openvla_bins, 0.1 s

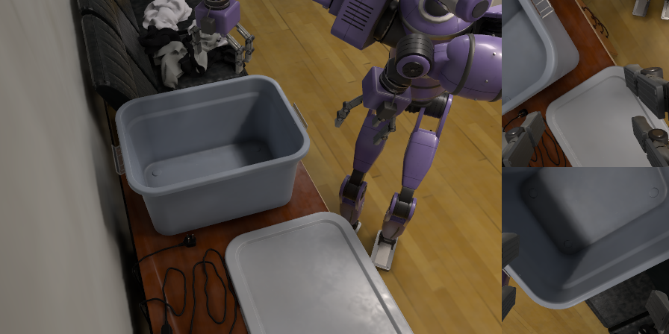R -82 -293 1285, 1 66 75, -90 -33 30, 128. L 261 -102 1147, -25 47 84, 96 19 18, 88. Camera 1213, -1 -66 -75

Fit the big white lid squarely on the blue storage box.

128 128 128 128 128 128 255 131 141 136 145 104 118 96
